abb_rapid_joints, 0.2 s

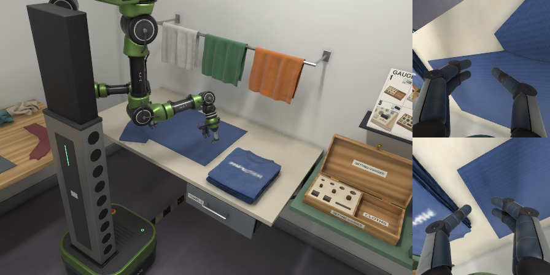R joints 29 -7 105 -28 -88 -95, 394 -420 948, 20 12 -97, 37 91 19, 35, tips 0 -27 146, 12 26 146, -12 26 146. L joints -43 -6 98 -19 -90 -68, 355 -46 909, -3 -42 -91, 40 83 -39, 35, tips 0 27 146, 12 -26 147, -12 -26 147. Torso joints 801. Base. Camera -868 -1091 1854, 74 41 -53, 53 -85 8
T_ROB_R: MoveAbsJ [28.7,-7.0,105.4,-28.2,-88.2,-94.6], vmax, fine, tool0;
T_ROB_R: g_MoveTo 35.3;
T_ROB_R: Set_thumb [0.0,-26.6,145.6];
T_ROB_R: Set_index [11.5,25.8,146.3];
T_ROB_R: Set_middle [-11.5,25.8,146.3];
T_ROB_L: MoveAbsJ [-42.7,-5.9,97.7,-18.5,-90.2,-68.4], vmax, fine, tool0;
T_ROB_L: g_MoveTo 35.3;
T_ROB_L: Set_thumb [0.0,26.7,145.6];
T_ROB_L: Set_index [11.5,-25.7,146.6];
T_ROB_L: Set_middle [-11.5,-25.8,146.6];
Set_torso [801.4];
Set_base [0.0,0.0,0.0];

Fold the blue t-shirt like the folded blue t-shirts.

T_ROB_R: MoveAbsJ [27.2,-6.7,102.9,-30.6,-89.8,-91.2], vmax, fine, tool0;
T_ROB_R: g_MoveTo 35.6;
T_ROB_R: Set_thumb [0.0,-26.9,145.7];
T_ROB_R: Set_index [11.5,26.2,146.4];
T_ROB_R: Set_middle [-11.5,26.2,146.4];
T_ROB_L: MoveAbsJ [-44.0,-10.3,100.8,-21.8,-85.7,-77.2], vmax, fine, tool0;
T_ROB_L: g_MoveTo 35.8;
T_ROB_L: Set_thumb [0.0,26.9,145.7];
T_ROB_L: Set_index [11.5,-26.1,146.7];
T_ROB_L: Set_middle [-11.5,-26.1,146.7];
